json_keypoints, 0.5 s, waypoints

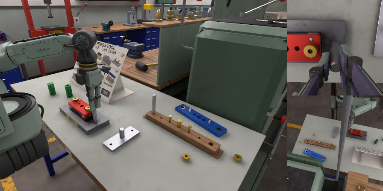R 511 130 117, 0 0 -100, 0 -100 0, 14. Base. Camera 198 -429 485, 65 60 -47, 68 -73 2
{"arm": {"points": [511.4, 130.1, 237.4, 511.3, 147.3, 117.4, 511.1, 113.2, 117.4]}, "base": [0.0, 0.0, 0.000]}

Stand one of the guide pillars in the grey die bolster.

{"arm": {"points": [511.3, 130.6, 230.6, 511.2, 153.6, 110.6, 511.1, 107.3, 110.6]}}
